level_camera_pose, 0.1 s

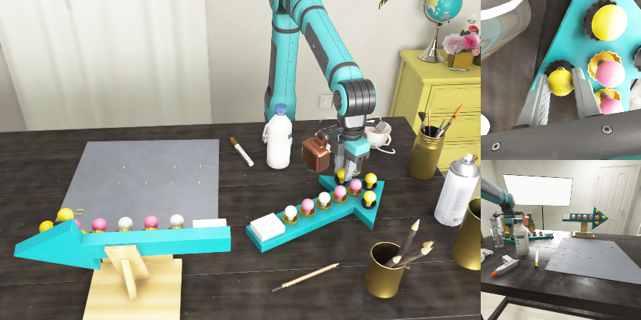R 268 776 975, 0 100 0, 52 0 -86, 27. Camera 834, 0 60 80, 100 0 0
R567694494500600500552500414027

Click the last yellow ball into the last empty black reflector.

R567694494500600500552500414042
